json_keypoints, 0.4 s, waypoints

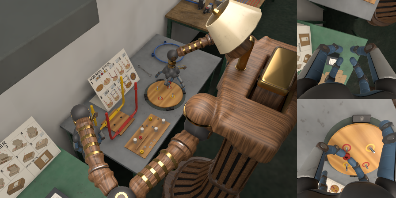R 562 -422 74, 0 0 -100, 1 100 0, 17, tips 0 -18 162, 125 0 171, 0 19 162, -126 0 171. L 539 484 389, 0 0 -100, -50 -87 0, 39, tips 0 30 179, 30 0 179, 0 -29 179, -29 0 179. Base. Camera -85 923 1579, 35 -56 -75, -84 -54 1
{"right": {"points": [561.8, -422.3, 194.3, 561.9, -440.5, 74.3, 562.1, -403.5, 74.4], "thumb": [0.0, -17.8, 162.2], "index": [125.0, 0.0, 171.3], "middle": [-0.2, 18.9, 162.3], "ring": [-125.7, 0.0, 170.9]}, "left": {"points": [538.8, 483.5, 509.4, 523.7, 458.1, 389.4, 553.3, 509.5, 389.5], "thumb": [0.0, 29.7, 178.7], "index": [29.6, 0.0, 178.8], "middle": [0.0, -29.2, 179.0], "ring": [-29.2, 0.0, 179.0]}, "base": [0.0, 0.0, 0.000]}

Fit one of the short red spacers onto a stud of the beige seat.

{"right": {"points": [561.4, -422.0, 165.6, 560.9, -433.9, 45.7, 560.9, -410.8, 45.6], "thumb": [0.0, -11.1, 157.9], "index": [125.5, 0.0, 171.1], "middle": [0.0, 9.0, 155.2], "ring": [-126.1, 0.0, 170.6]}, "left": {"points": [539.0, 484.5, 508.8, 524.0, 459.1, 388.8, 553.5, 510.3, 388.9], "thumb": [0.0, 29.8, 179.5], "index": [30.6, 0.0, 178.8], "middle": [0.0, -30.4, 178.8], "ring": [-30.4, 0.0, 178.8]}, "base": [-0.2, 0.0, 0.001]}
